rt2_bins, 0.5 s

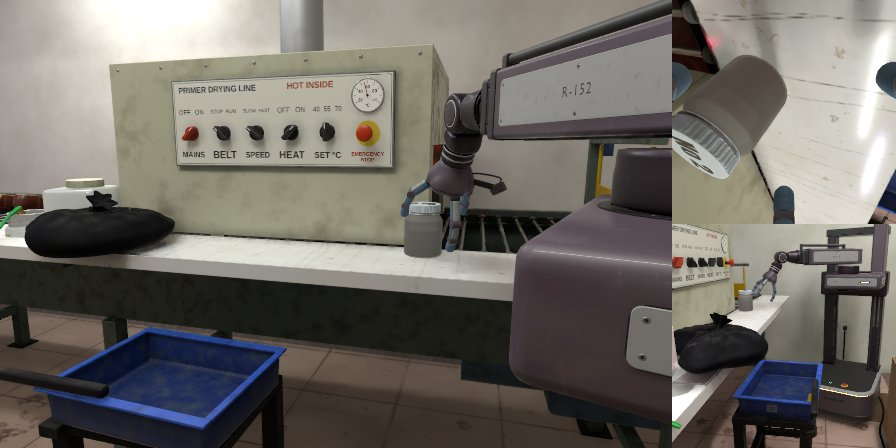R 463 -429 375, 35 -37 -86, 32 91 -26, 131, tips 0 -74 146, 64 37 147, -63 37 147. Camera 79 481 540, 57 -80 -17, -81 -58 -1

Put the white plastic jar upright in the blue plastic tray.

0 128 128 110 125 126 128 19 128 128 128 128 128 128 128 128 128
